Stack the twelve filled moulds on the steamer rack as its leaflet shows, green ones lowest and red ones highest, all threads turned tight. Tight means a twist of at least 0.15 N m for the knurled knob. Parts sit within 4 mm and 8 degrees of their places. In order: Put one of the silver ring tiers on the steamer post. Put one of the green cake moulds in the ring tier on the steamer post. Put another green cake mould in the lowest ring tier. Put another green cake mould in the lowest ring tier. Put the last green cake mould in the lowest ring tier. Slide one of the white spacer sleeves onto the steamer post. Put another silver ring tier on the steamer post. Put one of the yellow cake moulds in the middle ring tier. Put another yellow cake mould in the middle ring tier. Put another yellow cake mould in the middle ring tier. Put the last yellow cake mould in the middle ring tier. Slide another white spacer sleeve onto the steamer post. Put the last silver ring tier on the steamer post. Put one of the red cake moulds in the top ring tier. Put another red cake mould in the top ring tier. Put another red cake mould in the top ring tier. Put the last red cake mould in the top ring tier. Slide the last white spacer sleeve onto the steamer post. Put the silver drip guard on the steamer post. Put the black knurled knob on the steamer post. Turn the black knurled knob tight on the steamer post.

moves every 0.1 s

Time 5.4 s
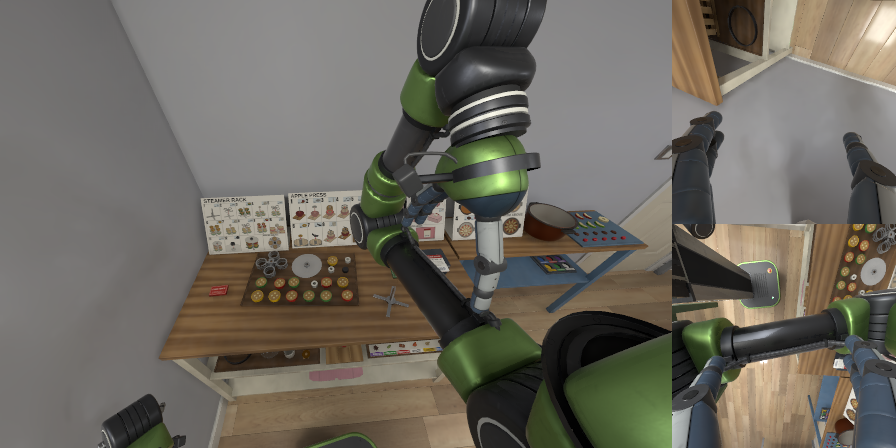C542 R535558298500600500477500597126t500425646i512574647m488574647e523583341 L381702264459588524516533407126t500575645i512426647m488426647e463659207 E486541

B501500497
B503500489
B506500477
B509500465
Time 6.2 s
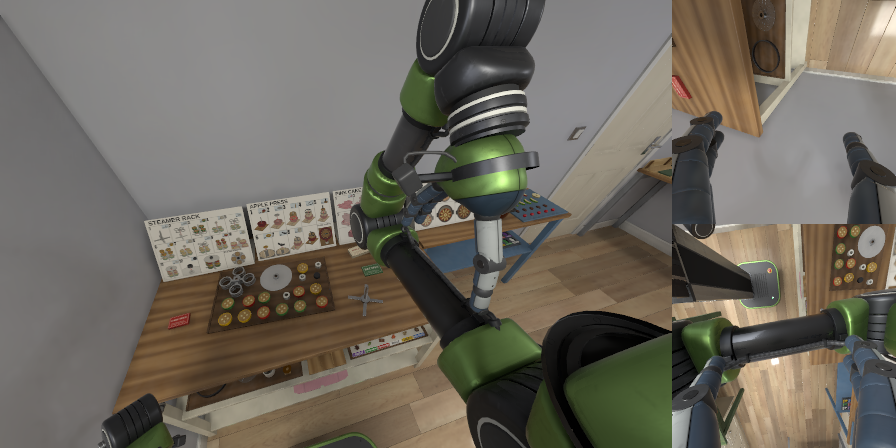C542 R535557298500600500477500597126t500425646i512574647m488574647e520583341 L381702264459588524516533407126t500575645i512426647m488426647e464660206 E486541

B520500425
B521500422
B522500420
B521500420
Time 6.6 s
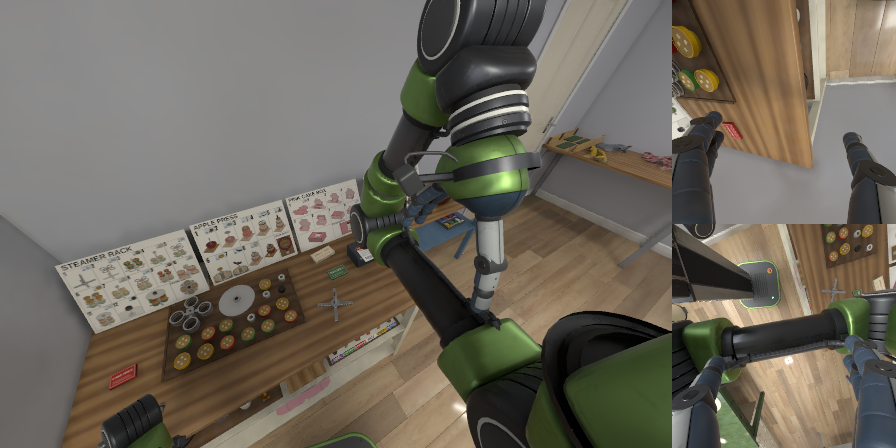C542 R535557298500600500477500597126t500425646i512574647m488574647e519583341 L381701264459588524516533407126t500575645i512426647m488426647e464659205 E486541

B521500422
B520500427
B519500432
B516500439
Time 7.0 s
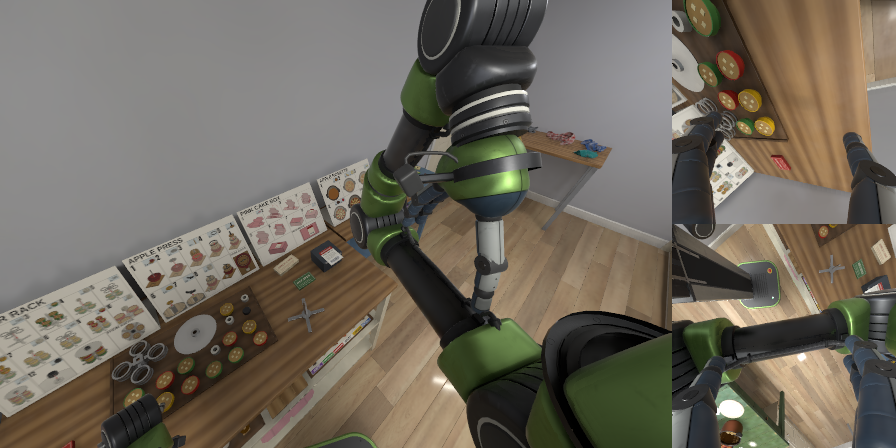C542 R535557298500600500477500597126t500425646i512574647m488574647e520583340 L381701264459588524516533407126t500575645i512426647m488426647e464659205 E486541

B514500447
B512500457
B509500467
B505500479
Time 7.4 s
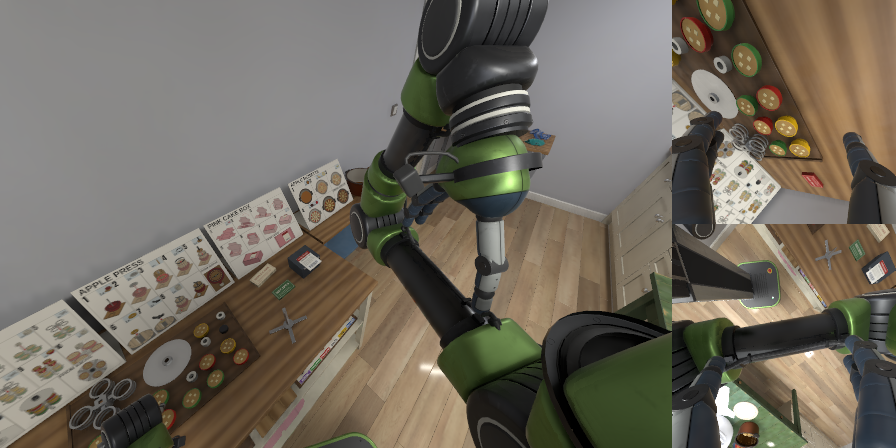C542 R535557298500600500477500597126t500425646i512574647m488574647e521583341 L381701263459588524516533407126t500575645i512426647m488426647e463659206 E486541

B502500491
hold
hold
hold
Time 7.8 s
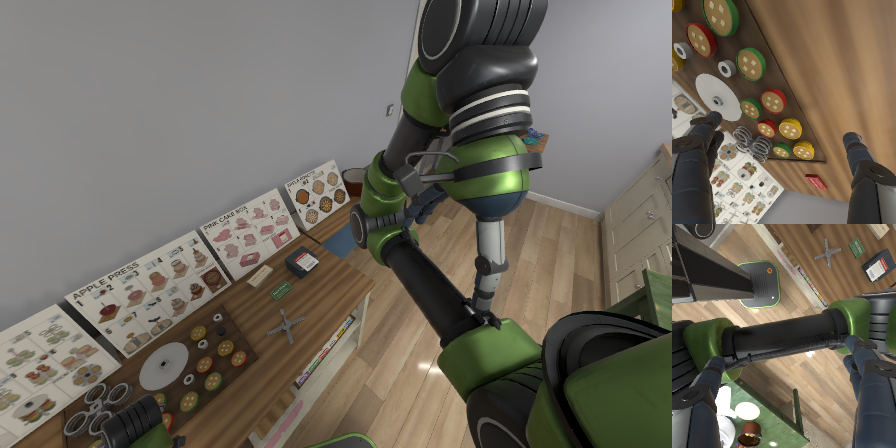C542 R535557298500600500477500597126t500425646i512574647m488574647e523583341 L381701264459588524516533407126t500575645i512426647m488426647e463659208 E486541

hold
hold
hold
hold
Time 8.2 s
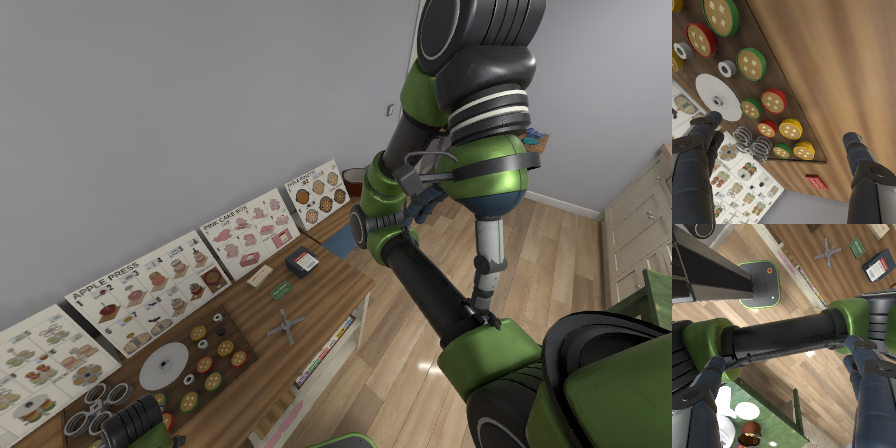C542 R535557298500600500477500597126t500425646i512574647m488574647e523583341 L381701264459588524516533407126t500575645i512426647m488426647e463659207 E486541

hold
E501500
E516504
E544512
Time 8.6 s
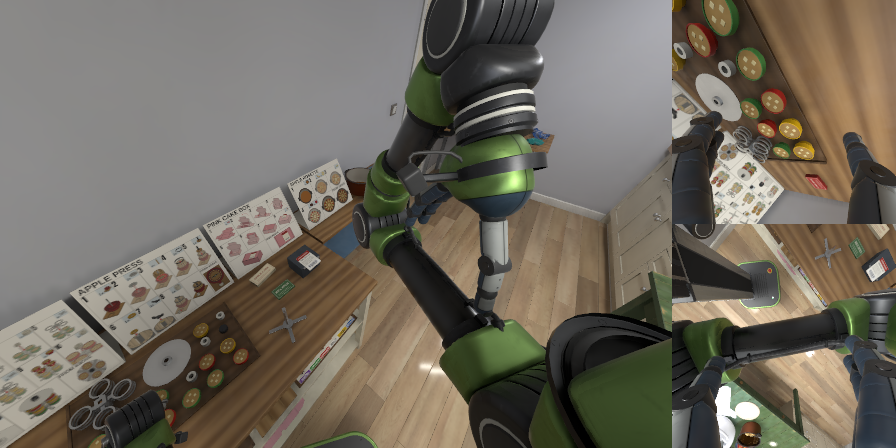C542 R537557297500600500480500598126t500425646i512574647m488574647e526583340 L382701267460588526513533407126t500575645i512426647m488426647e462659209 E488542

E579521
E609530
E626534
E626534
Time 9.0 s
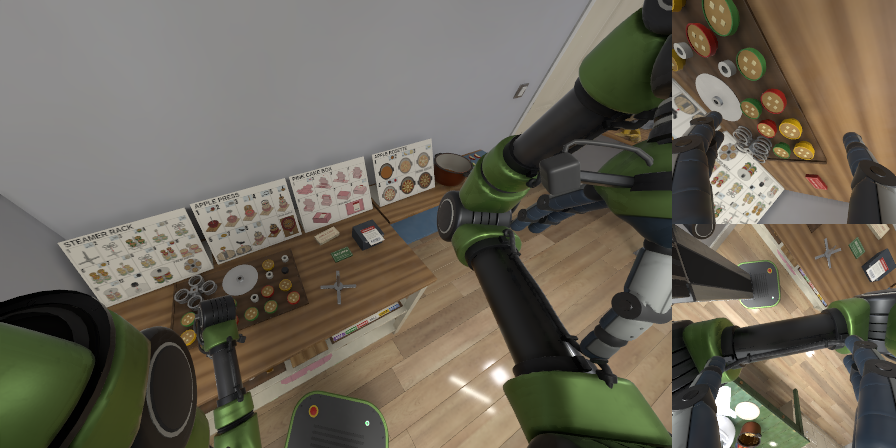C548 R559555279500600500518500598126t500425646i512574647m488574647e565580324 L405699309472588539478533408126t500575645i512426647m488426647e458657225 E510548

E609530
E577521
hold
hold
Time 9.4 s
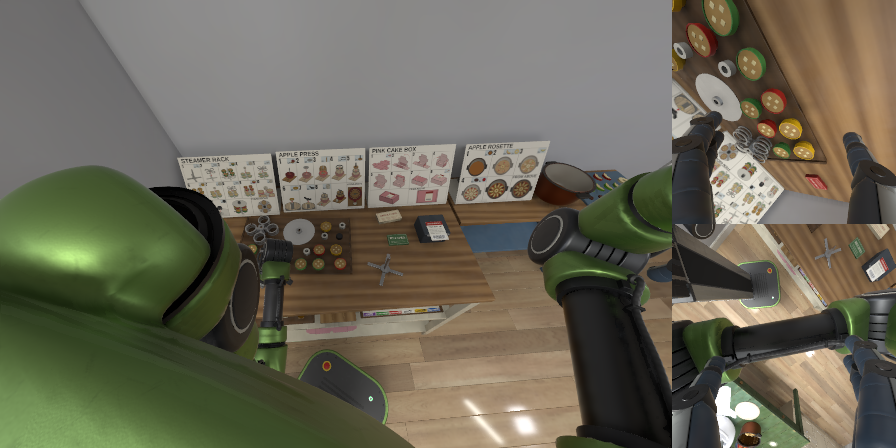C554 R574553253500600500554500584126t500425646i512574647m488574647e597578292 L443697340489588547444533424126t500575645i512426647m488426647e459655242 E532554

hold
hold
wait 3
L497501506498503501500t500491500i500509500m500509500
L493502515496506502500t500488500i500512500m500512500
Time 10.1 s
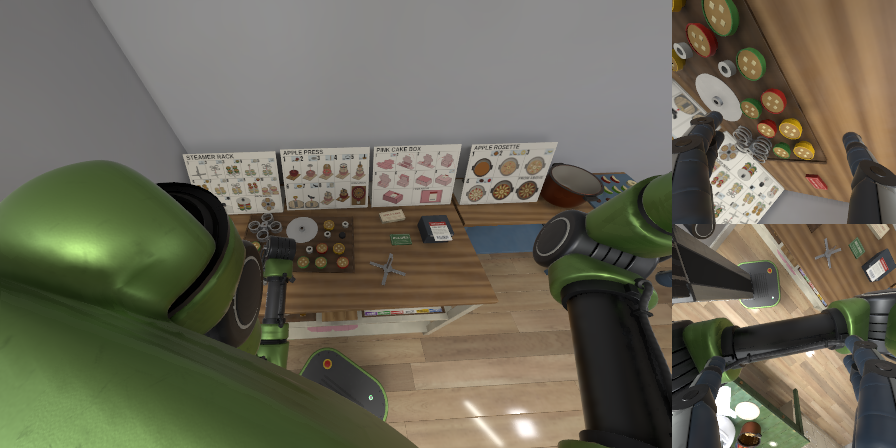C555 R574553253500600500555500583126t500425646i512574647m488574647e598578291 L444697341489588546442533425126t500573646i512428647m488428647e459655243 E533554

L486504529493511504500t500489500i500511500m500511500
L481505540490515505500t500489500i500511500m500511500
L478506547488518506500t500489500i500511500m500511500
L476507550487520506500t500489500i500511500m500511500
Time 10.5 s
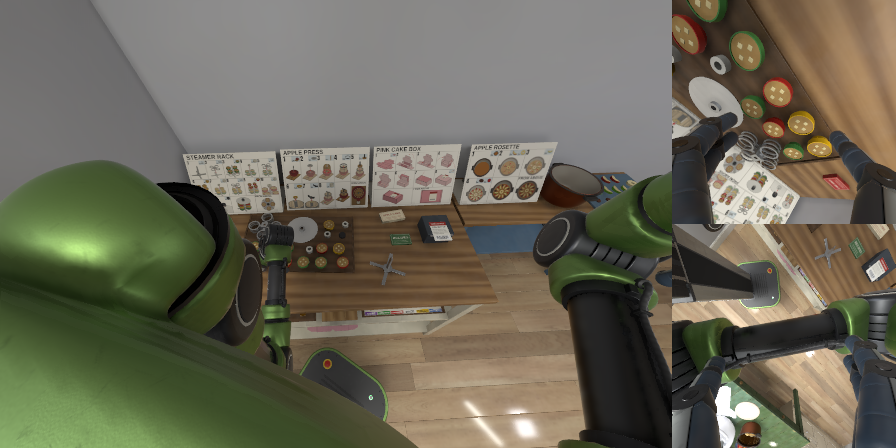C555 R575553253500600500555500583126t500425646i512574647m488574647e598578291 L440698351491591541433524430101t500560646i512442647m488442647e460658258 E533554

L476507550487521506500t500489500i500511500m500511500
L476506550488522505500t500489500i500511500m500511500
L477506549488522504500t500489500i500511500m500511500
L477506549488522503500t500498500i500502500m500502500
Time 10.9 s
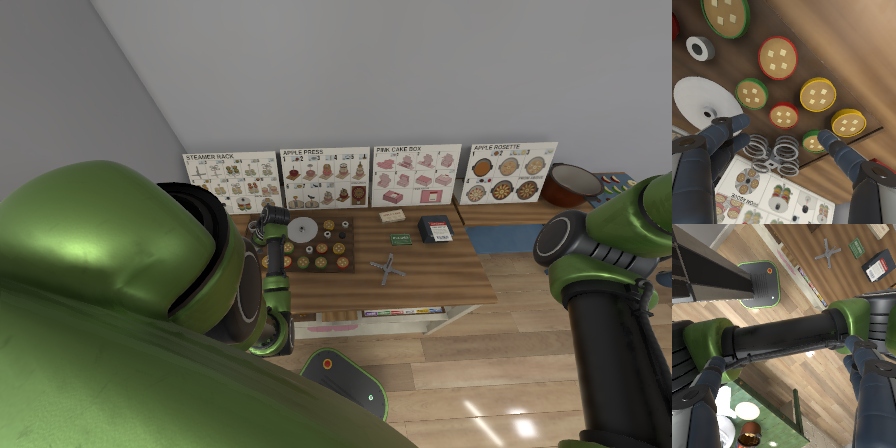C555 R574553252500600500555500583126t500425646i512574647m488574647e598578291 L432701369494596527415510448070t500544646i512457647m488457647e459659278 E533554

L477506549489522503500t500489498i500509499m500509499
L477506549489522503500t500499500i500501500m500501500
L478506549489523502500t500489498i500509499m500509499
L478506548489523501500t500501500i500499500m500499500
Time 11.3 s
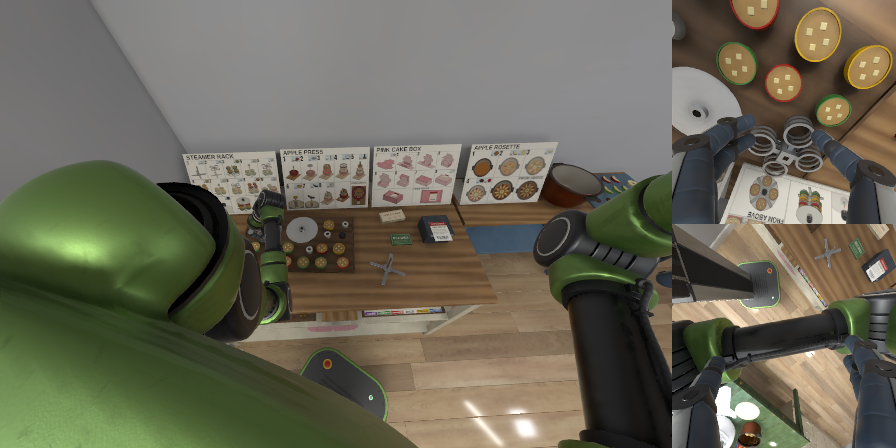C555 R574553252500600500555500583126t500425646i512574647m488574647e598578290 L425704385497599514404501471059t500538645i512462647m488462647e456655296 E533554

L478506548490523500500i500499500m500499500
L478506546491522500500t500504501
L482504539492519499500i500499500m500499500
L487503529494515499500
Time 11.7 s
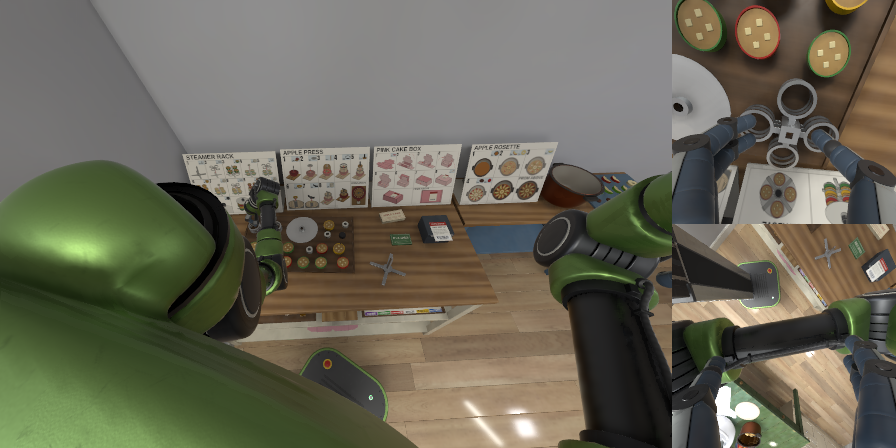C555 R574553252500600500555500583126t500425646i512574647m488574647e598578290 L418706398499600504400500493060t500539645i512462647m488462647e451648314 E533554

L493501517
hold
hold
hold
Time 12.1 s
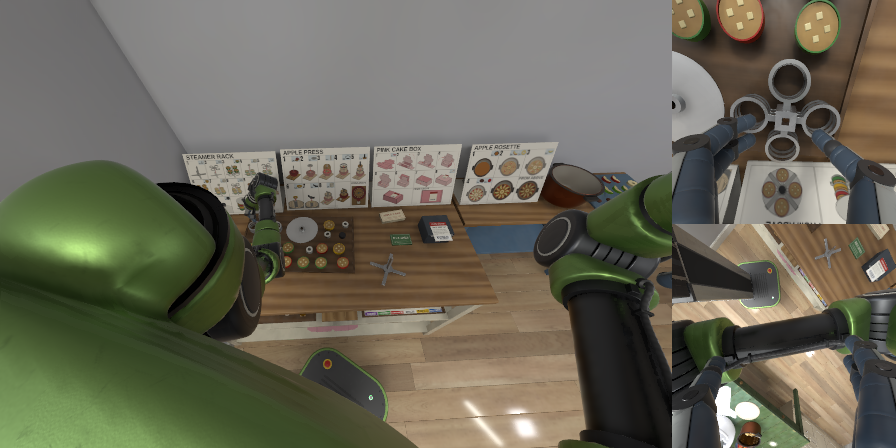C555 R574553252500600500555500583126t500425646i512574647m488574647e598578290 L416707404500600500400500503061t500539646i512462646m488462647e450645319 E533554

hold
L500499499
L500501499
L501505498
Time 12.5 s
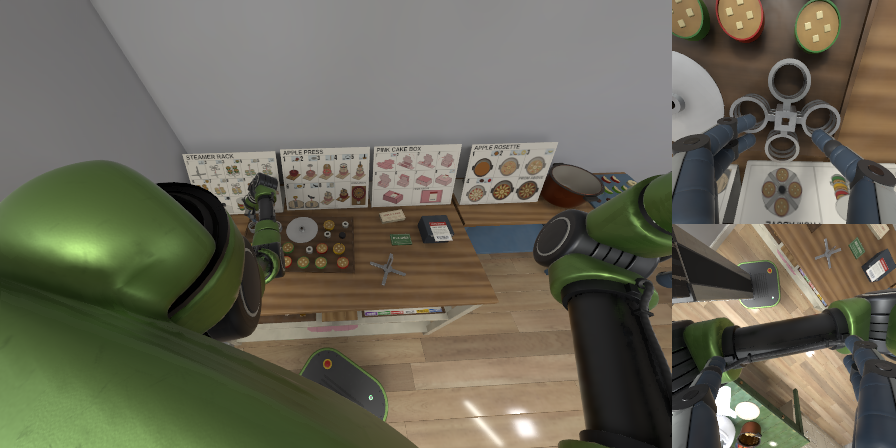C555 R574553252500600500555500583126t500425646i512574647m488574647e598578290 L416707404500600500400500503061t500539646i512462646m488462647e450645319 E533554

L502510498
L502516497501501501500
L502518497
L502517497
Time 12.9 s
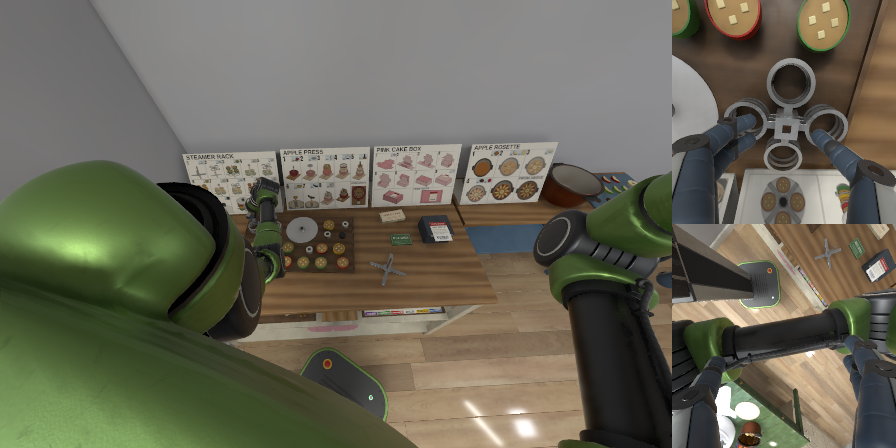C555 R574553252500600500555500583126t500425646i512574647m488574647e598578290 L416713404500600500400500503061t500539646i512462646m488462646e450645319 E533554

L501511499500500500500
L501506499
hold
hold
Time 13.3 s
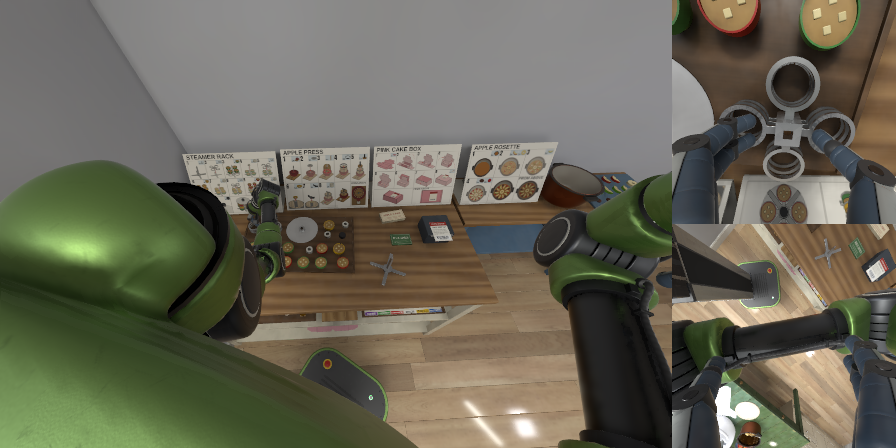C555 R574553252500600500555500583126t500425646i512574647m488574647e598578290 L417715404500600500400500503061t500539646i512462646m488462646e450644319 E533554

Lt500492500i500508500m500508500
Lt500488500i500512500m500512500
Lt500488500i500512500m500512500
L500499498t500498500i500501500m500501500
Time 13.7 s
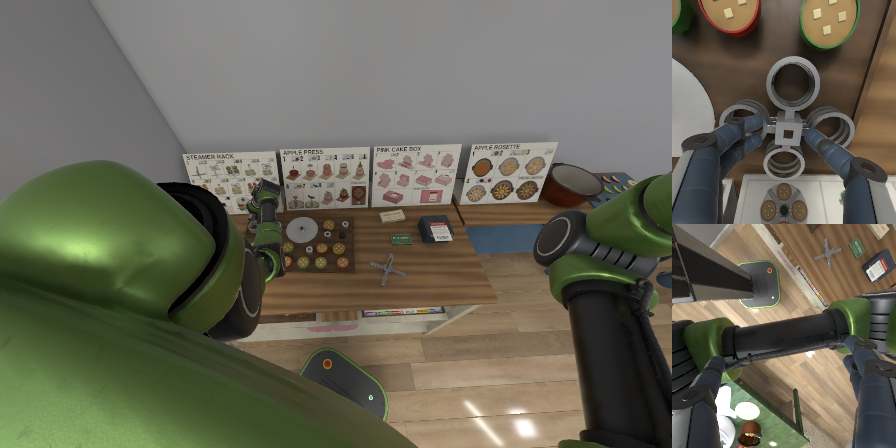C555 R574553252500600500555500583126t500425646i512574647m488574647e598578290 L417715404500600500400500503046t500532646i512469647m488469647e450644319 E533554

Lt500495498i500503499m500504499
Lt500490497i500507498m500508498
Lt500487497i500510498m500510498
hold
L500496498t500488497
L500490498
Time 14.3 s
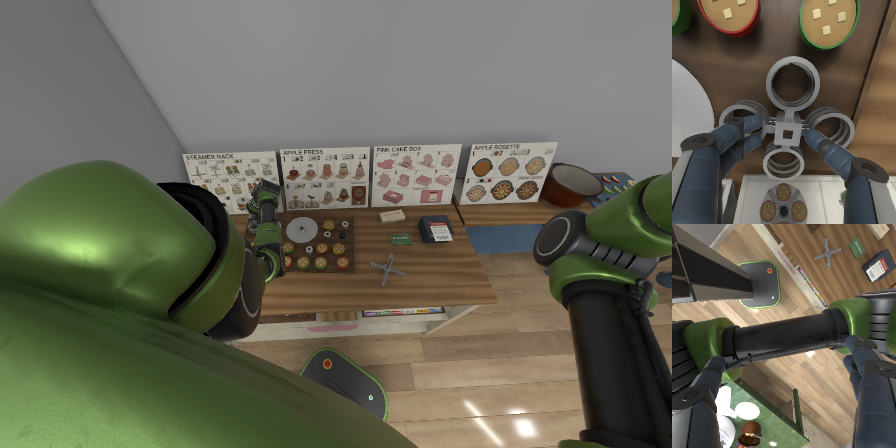C555 R574553252500600500555500583126t500425646i512574647m488574647e598578290 L417715404500600500400500503046t500531645i512469647m488468647e450645319 E533554

L507480497500501500500
L519471492500503500500
L535469486500506500500
L551475479500509500500
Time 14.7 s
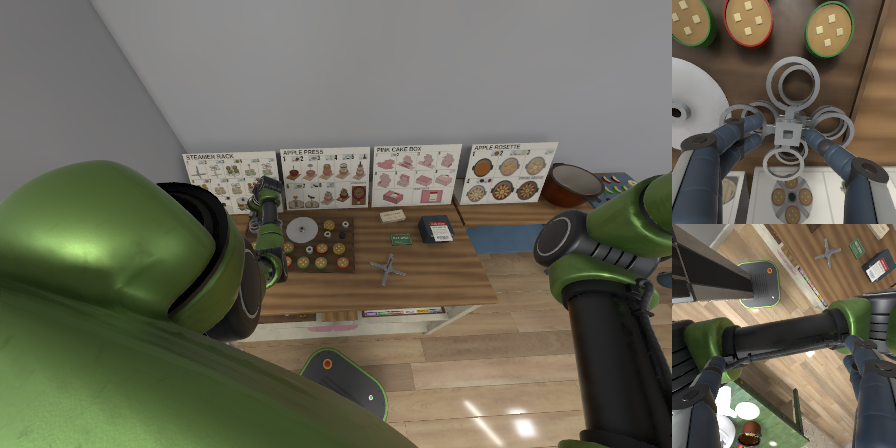C555 R574553252500600500555500583126t500425646i512574647m488574647e598578290 L421708402500600500400500506046t500531645i512469647m488468647e453647315 E533554

L561481476500511500500
L567487473500512500500
L568489473500513500500
L569490473500514499500
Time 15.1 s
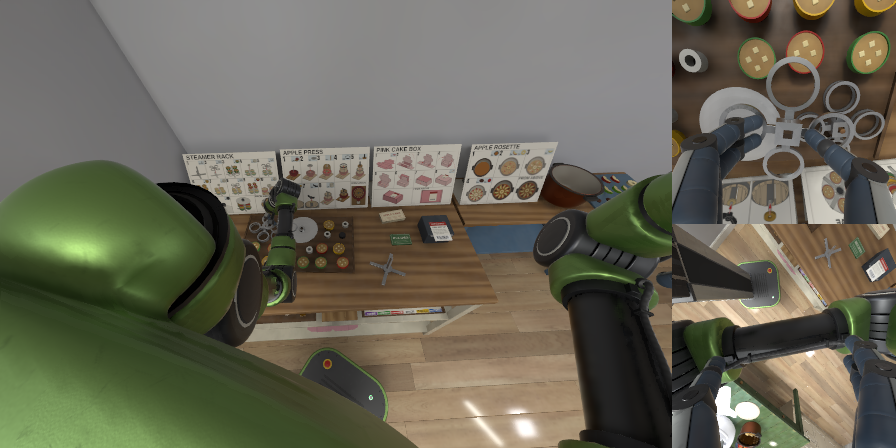C555 R574553252500600500555500583126t500425646i512574647m488574647e597578290 L441703394499600501402499519046t500531645i512469647m488468647e459653304 E533554

L569490473500515499500
L569490472500515499500
L569490472499516500500
L569490473499517500500
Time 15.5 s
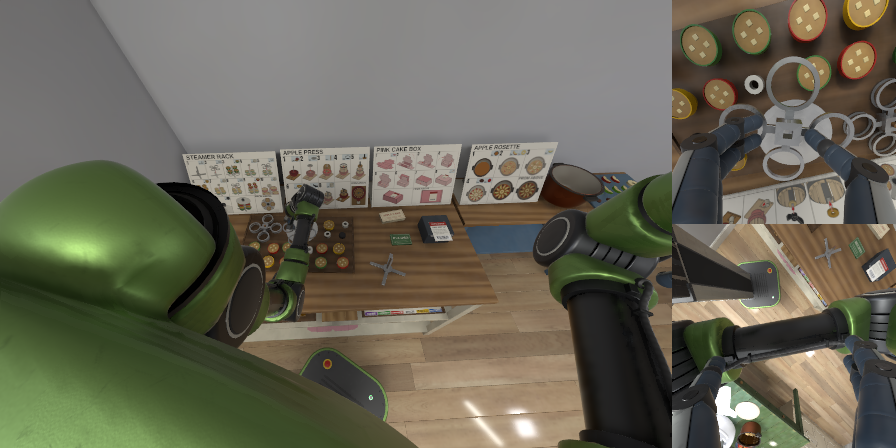C555 R574553252500600500555500583126t500425646i512574647m488574647e597578290 L464700386499600501406499535046t500531645i512469647m488468647e464656295 E533554

L569490473499517499500
L569490473500518499500
L569490473500518499500
L569490473500518499500
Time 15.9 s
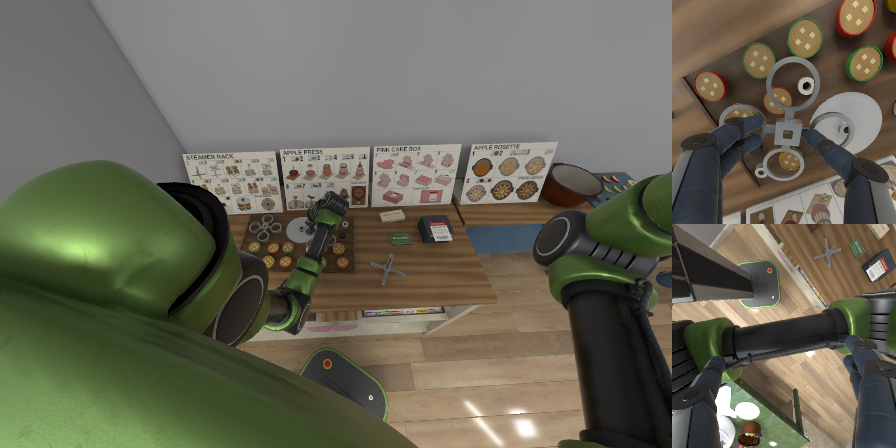C555 R574553252500600500555500583126t500425646i512574647m488574647e597578290 L483697378499600501414499551046t500531645i512469647m488468647e468657289 E533554

L569490473500518499500
L569490473500518499500
L569489473500518500500
L569489473499518500500
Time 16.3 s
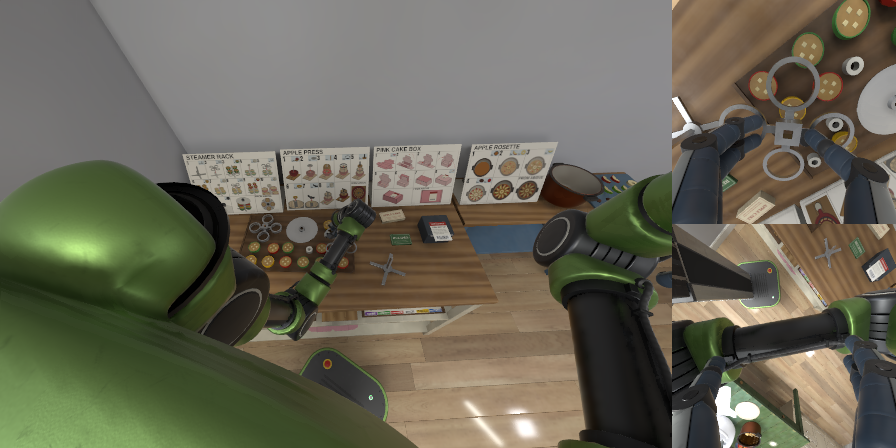C555 R574553252500600500555500583126t500425646i512574647m488574647e597578291 L508694369500600501427499569046t500531645i512469647m488468647e472657287 E533554

L569490473499518499500
L569490473499518499500
L569490473500517499500
L568490473500516499500
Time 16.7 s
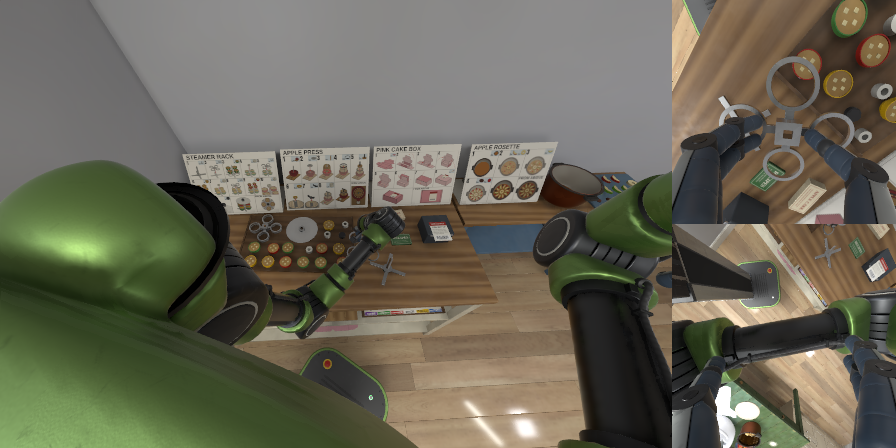C555 R574553252500600500555500583126t500425646i512574647m488574647e597578291 L531691360500600500443499582046t500531645i512469647m488468647e479655288 E533554

L567490474500515499500
L564492475500514499500
L554497478500512499500
L538504484500508499500
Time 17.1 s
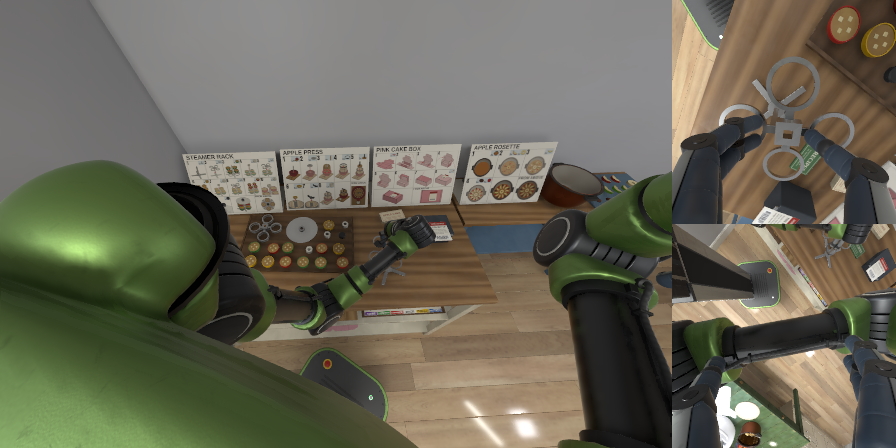C555 R574553252500600500555500583126t500425646i512574647m488574647e597578291 L552689352500600501457499590046t500531645i512469647m488468647e489652289 E533554

L521508491500505500500
hold
hold
L499500499
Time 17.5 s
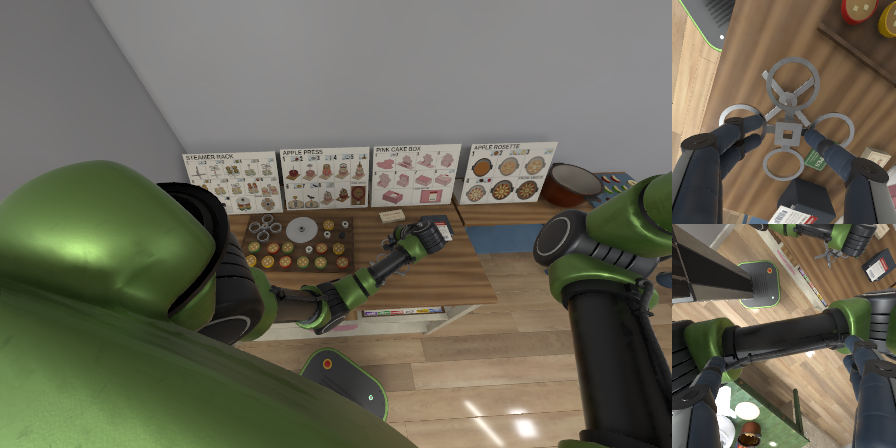C555 R574553252500600500555500583126t500425646i512574647m488574647e597578291 L557691350500600501461499592046t500531645i512469647m488468647e491651289 E533554

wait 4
L499498499
hold
hold
hold
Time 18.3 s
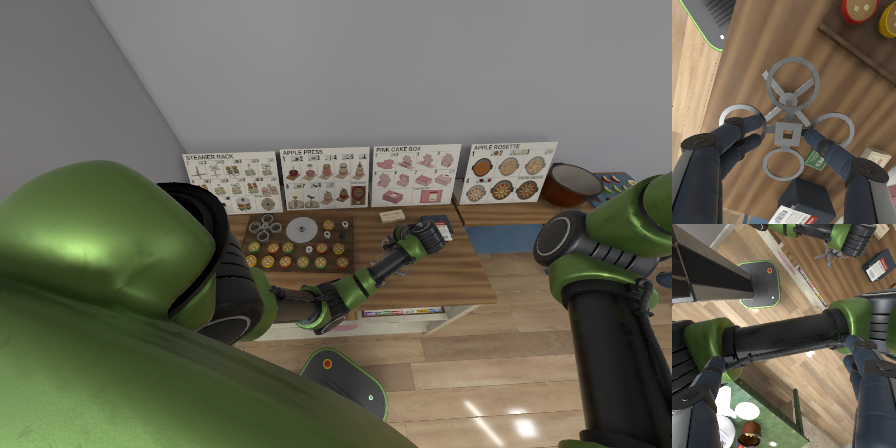C555 R574553252500600500555500583126t500425646i512574647m488574647e597578291 L557691350500600501461499592046t500531645i512469647m488468647e491651289 E533554

L495502500500499499500
L493506502
L493511502
L495514501
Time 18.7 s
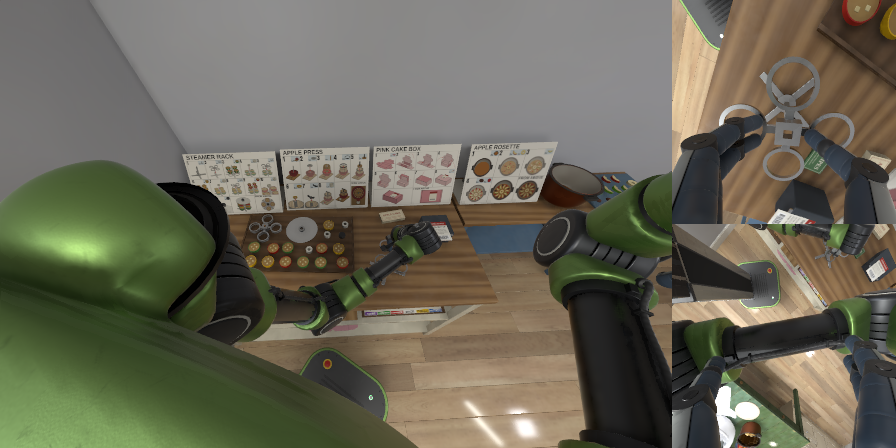C555 R574553252500600500555500583126t500425646i512574647m488574647e597578291 L556693350501600501460500592046t500531645i512469647m488468647e490652289 E533554

L497516500
L498518499
L499521499
L500525499
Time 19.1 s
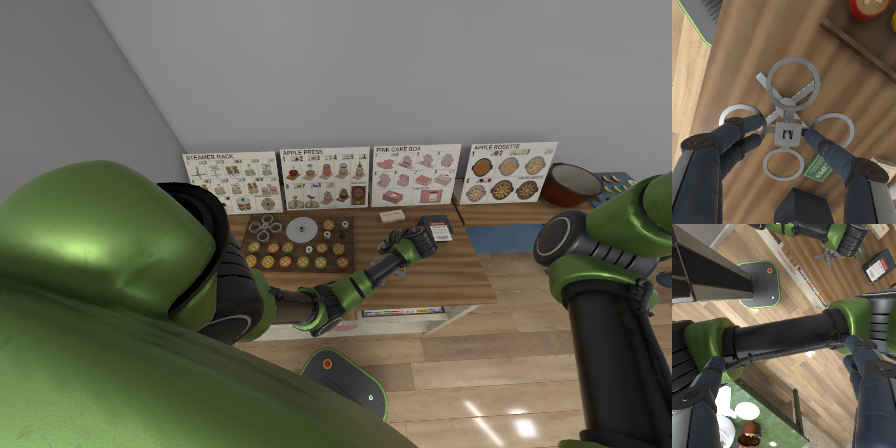C555 R574553252500600500555500583126t500425646i512574647m488574647e597578291 L555699350501600501460500592046t500531645i512469647m488468647e489652289 E533554

L499532499
L499539499
L499542499
L499541499
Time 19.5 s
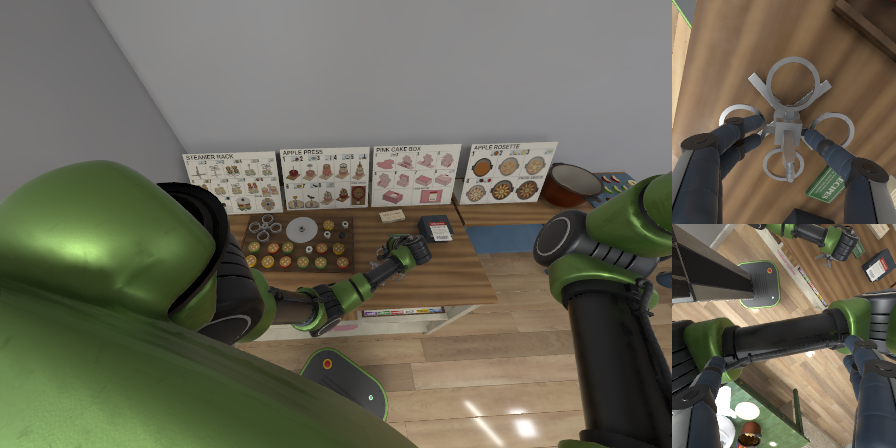C555 R574553252500600500555500583126t500425646i512574647m488574647e597578291 L555712350500600500460500592046t500531645i512469647m488468647e488652288 E533554

L499532499
L499522499
L499511499t500492498i500506498m500507498
Lt500501499i500499499m500500499
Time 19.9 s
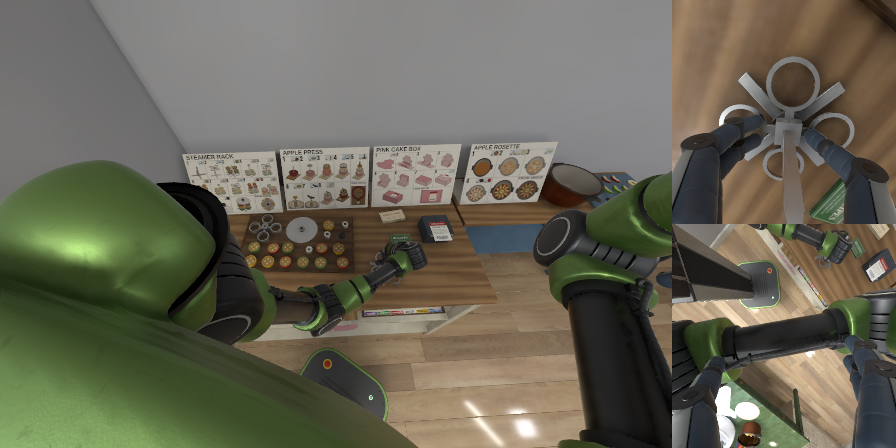C555 R574553252500600500555500583126t500425646i512574647m488574647e597578291 L555720350501600501460500592046t500531645i512469647m488468647e489652289 E533554

Lt500507501i500494500m500495500
Lt500508500i500493500m500494500
hold
Lt500502500i500498500
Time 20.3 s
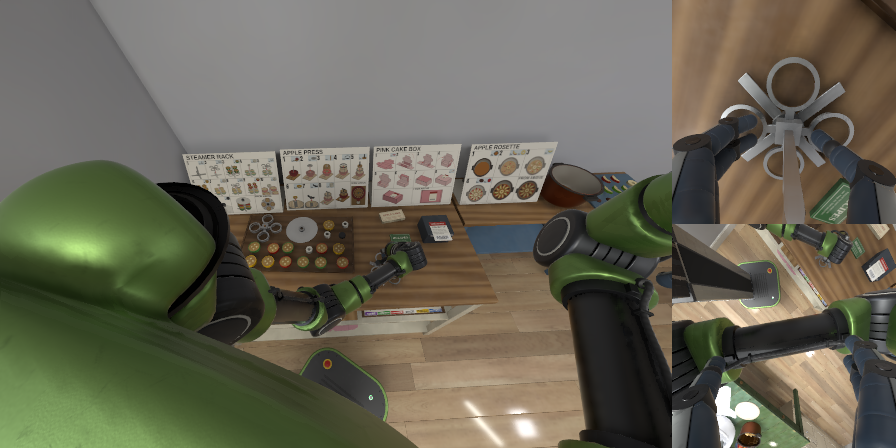C555 R574553252500600500555500583126t500425646i512574647m488574647e597578291 L555720350501600501460500592058t500538645i512463646m488463647e489652289 E533554

Lm500499500
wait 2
L499492499499500500500
L497484500
L484477501
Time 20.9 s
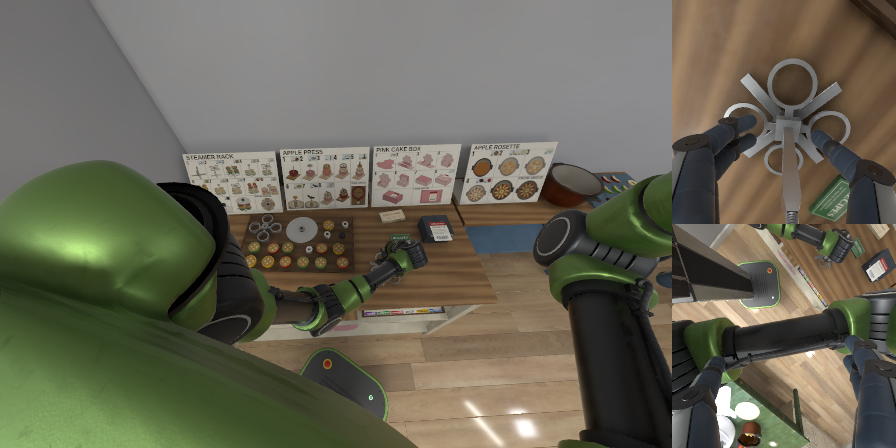C555 R574553252500600500555500583126t500425646i512574647m488574647e597578291 L555717350501600500460500592059t500538645i512463646m488463647e489652289 E533554

L467474502500501501500t500499500m500501500
L448480503500502501500t500496500i500503500m500503500
L435489504t500499500i500500501m500501500
L427497504i500501500
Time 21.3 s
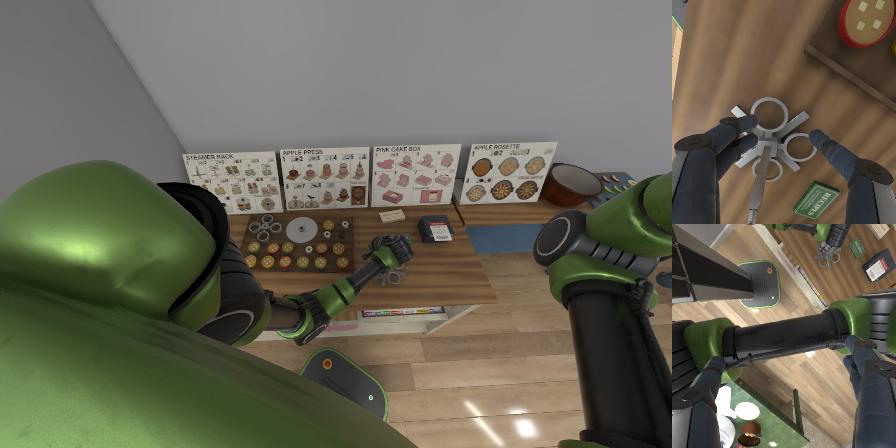C555 R574553252500600500555500583126t500425646i512574647m488574647e597578291 L542712351500600500461500592055t500536645i512464647m488464647e478656284 E533554

L425500504
L425501504
L425501504500498500500
L425501505500497500500
